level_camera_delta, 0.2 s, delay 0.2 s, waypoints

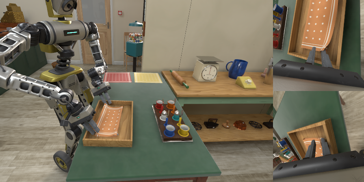R -176 503 538, 54 84 -5, -84 54 8, 20. L -157 504 787, 46 77 -43, -84 54 7, 20. Base. Camera 543, 2 46 89, 100 -4 0

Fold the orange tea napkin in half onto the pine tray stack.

R494496488500500499500 L494496507500500500500 B500500500
